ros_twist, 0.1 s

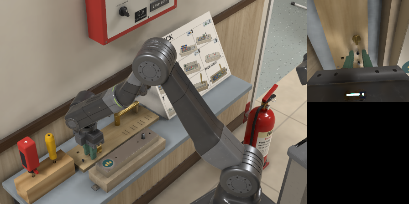R 524 260 31, 0 0 -100, -98 -18 0, 23. Base. Camera -528 785 1204, 62 -47 -63, -60 -80 1

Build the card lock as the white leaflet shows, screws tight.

twist: {linear: {x: 0.000, y: 0.000, z: 0.000}, angular: {x: 0.00, y: 0.00, z: 0.00}}
gripper: {position: 0.000}
cmd_vel: {linear: {x: 0.000, y: 0.000}, angular: {z: 0.00}}
